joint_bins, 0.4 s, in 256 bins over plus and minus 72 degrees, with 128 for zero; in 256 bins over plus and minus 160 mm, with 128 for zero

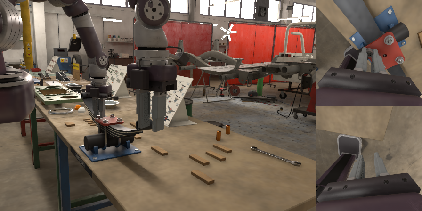R joints 22 6 35 112 1 27 136, 343 -302 270, 1 1 -100, 35 -94 0, 28. L joints 15 32 42 81 0 25 -151, 438 289 152, 0 0 -100, 70 -71 0, 16. Torso joints 861. Base. Camera 60 -788 425, 51 83 -20, 85 -52 2

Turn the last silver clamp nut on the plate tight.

128 128 128 128 128 128 128 76 128 128 128 128 127 128 129 71 128 128 128 128
